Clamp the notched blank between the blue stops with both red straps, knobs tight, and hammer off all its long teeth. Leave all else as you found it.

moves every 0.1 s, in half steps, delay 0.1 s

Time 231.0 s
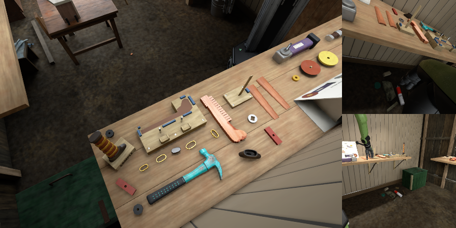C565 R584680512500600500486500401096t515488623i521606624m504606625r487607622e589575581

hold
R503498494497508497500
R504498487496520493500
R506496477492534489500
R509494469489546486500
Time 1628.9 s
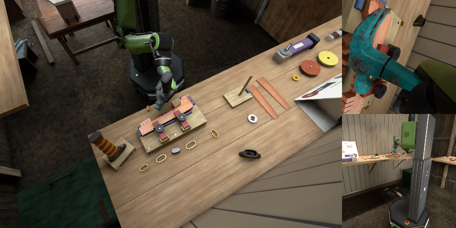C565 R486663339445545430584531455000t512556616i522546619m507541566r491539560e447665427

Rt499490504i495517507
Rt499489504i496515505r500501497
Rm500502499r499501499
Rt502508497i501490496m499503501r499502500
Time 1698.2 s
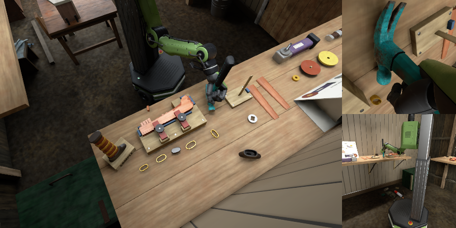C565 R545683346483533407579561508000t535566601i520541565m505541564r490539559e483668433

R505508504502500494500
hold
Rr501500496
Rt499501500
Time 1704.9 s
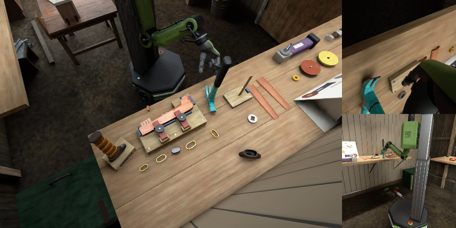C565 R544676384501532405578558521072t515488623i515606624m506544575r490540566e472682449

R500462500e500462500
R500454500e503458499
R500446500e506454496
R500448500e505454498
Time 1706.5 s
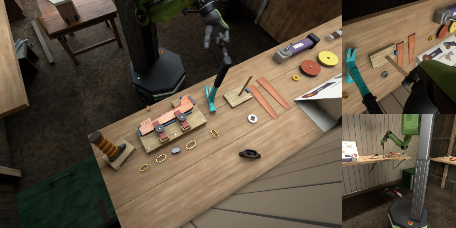C565 R544640384501532405578558521072t515488623i515606624m506544575r490540566e473646449

R500454500e501456498
R500456500e501456498
R500456500e501456498
R500458500e500456500
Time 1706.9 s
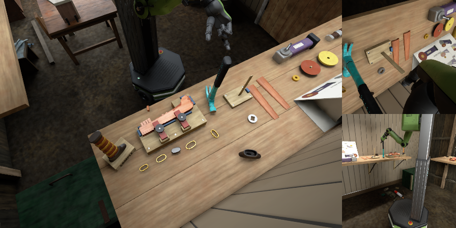C565 R544630384501532405578558521072t515488623i515606624m506544575r490540566e473636449

R500456500e500456500
R498456499e500456500
R500456500e500456500
R500458500e500456500
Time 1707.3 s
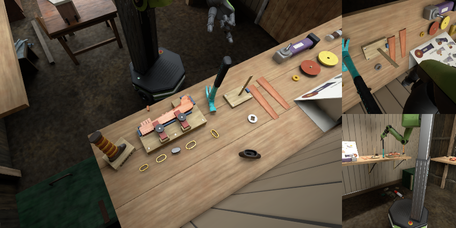C565 R544622384501532405578558521072t515488623i515606624m506544575r490540566e473629449

R500464500e497458503
R500474500e495466502
R500484500e497478503
hold
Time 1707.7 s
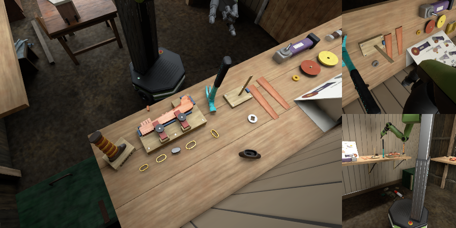C565 R544614384501532405578558521072t515488623i515606624m506544575r490540566e472620449

hold
hold
hold
B500500499
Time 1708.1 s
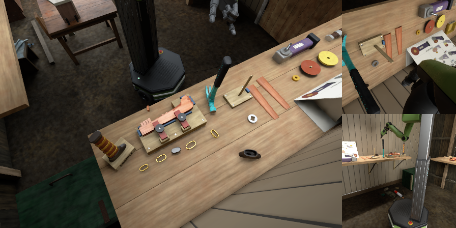C565 R544614384501532405578558521072t515488623i515606624m506544575r490540566e472620449

B500500490
B500500473
R498498499 B500500454
R494498498 B500500441
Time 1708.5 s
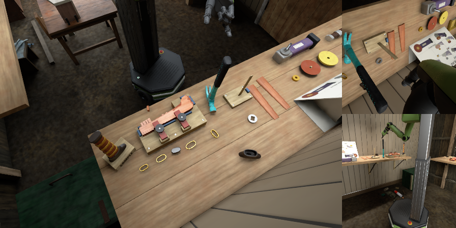C565 R534614379495532405580558516072t515488623i515606624m506544575r490540566e466620449

B500500435
B500500435
B500500443
B500500456
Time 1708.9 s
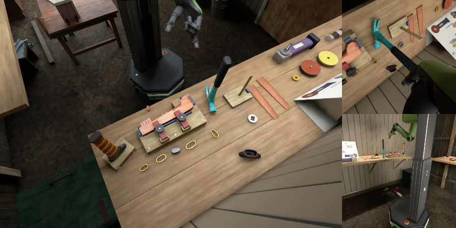C565 R503614369478532408581558501072t515488623i515606624m506544575r490540566e450620450

B500500475
R502500500
R504500500
hold
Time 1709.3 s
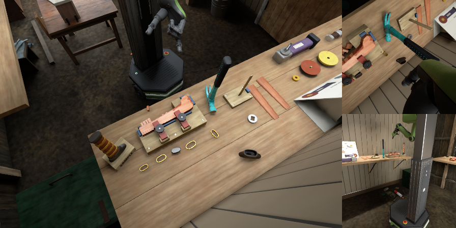C565 R496614368474532409581558497072t515488623i515606624m506544575r490540566e446620451

hold
hold
hold
R526506505503500490500
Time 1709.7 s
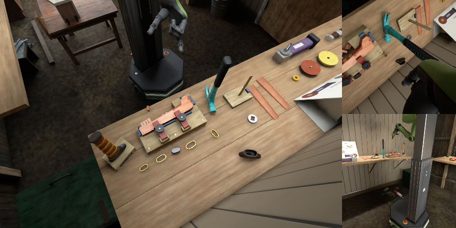C565 R496614368474532409581558497072t515488623i515606624m506544575r490540566e446620451

R556514508506500480500
R579518512509500473500
R587520515509500471500
R591518515509500469500
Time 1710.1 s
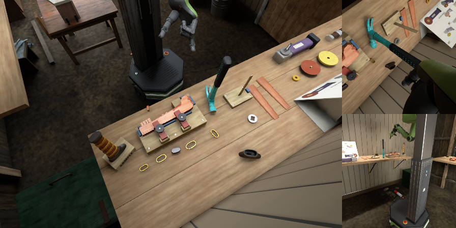C565 R511618370480541411590543500072t515488623i515606624m506544575r490540566e456621454

R593514515511500467500
R593514515511502469500
R593514513511500471500
R592522505509502469500
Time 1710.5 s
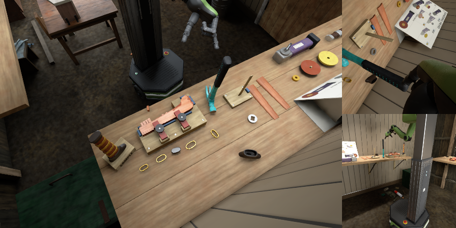C565 R530621372490552415597522502072t515488623i515606624m506544575r490540566e468620458

R589526495505504466500
R578526488505504470500
R562520484506504478500
R537512490505502488500
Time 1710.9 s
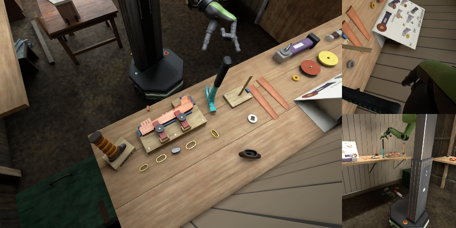C565 R546627370498557418600502499072t515488623i515606624m506544575r490540566e476617459

hold
R502500502500500498500
hold
hold
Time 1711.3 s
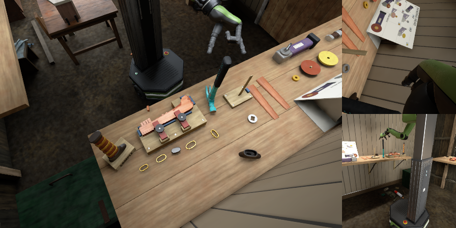C565 R548627369499558418600500498072t515488623i515606624m506544575r490540566e477617458

R501506492496500500500t501510502i500496502
R502512482492500501500t501518502i500488502
R502516478492500501500t500516501i500489501
R502514478492500501500t500511500i500487500
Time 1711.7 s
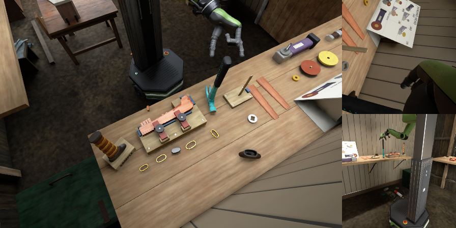C565 R548629366499554416600500499051t516503625i515595626m506544575r490540566e477617458

R500514478490500501500i500491500
R498512480490500501500t500503500i500495500
R498512482490500499500t500505500i500498500m500500499
R498512484492500499500t500509500i500494500m500500498r500500498
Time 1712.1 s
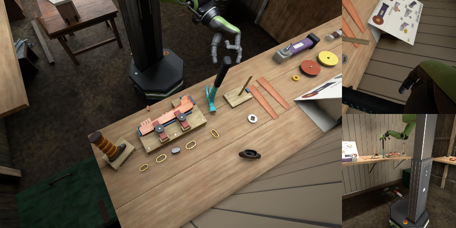C565 R548632362499549413600500499041t515509624i515586625m506544574r490540566e476616456

R499508490t500503500i500496500m500500499r500500499
R500502496498500500500t500496500i500501500m500500501r500500501
Rr500500501
Rt500503500i500495500
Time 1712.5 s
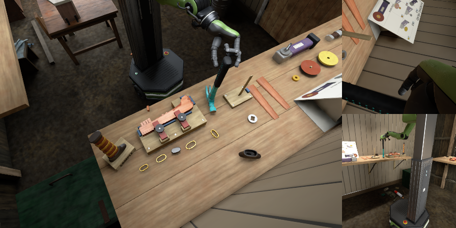C565 R548633360499547412600500499040t515509625i515585625m506544574r490540566e476616455

Rt500504500i500495500
Rt500505500i500495500
Rt500504500i500495500
Ri500495500
